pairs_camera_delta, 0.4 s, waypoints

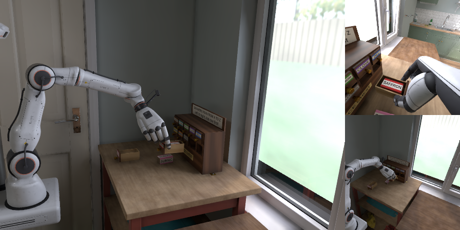R -33 134 1347, 37 85 39, 37 25 -89, 29, tips 21 31 176, 21 100 178, 9 64 90, -15 60 80, -31 60 72. Base. Camera 600, 3 -97 -25

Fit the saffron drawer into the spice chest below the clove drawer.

position x=+45 y=-3 z=+18 rotation rx=+0.7 ry=+0.2 rz=-2.0 grip=-15 thumb thumb_x=+3 thumb_y=+29 thumb_z=-7 index index_x=+4 index_y=-28 index_z=-7 middle middle_x=+0 middle_y=+0 middle_z=+0 ring ring_x=+0 ring_y=+0 ring_z=+0 little little_x=+1 little_y=+0 little_z=+0 | base forward=+0 left=+0 turn_left=+0.0
